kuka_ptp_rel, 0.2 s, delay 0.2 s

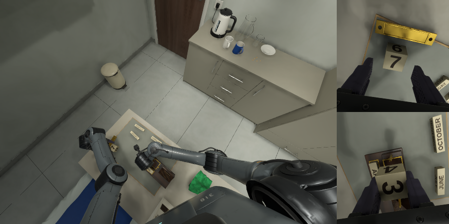R joints 9 -2 -55 84 -56 -84 -95, 262 100 150, 6 5 -100, 45 -89 -1, 44. L joints 30 -8 32 49 68 -70 132, 454 335 96, -13 -11 -99, 67 -75 0, 69. Torso joints 661. Base. Camera 211 -23 989, 33 -15 -93, -41 -91 0

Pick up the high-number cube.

R: PTP_REL {A1 -0.28, A2 -0.20, A3 0.68, A4 -0.17, A5 -0.46, A6 -0.03, A7 -0.32}
R: GRIP(36.1)
L: PTP_REL {A1 -0.03, A2 0.04, A3 0.00, A4 0.03, A5 0.03, A6 -0.05, A7 -0.06}
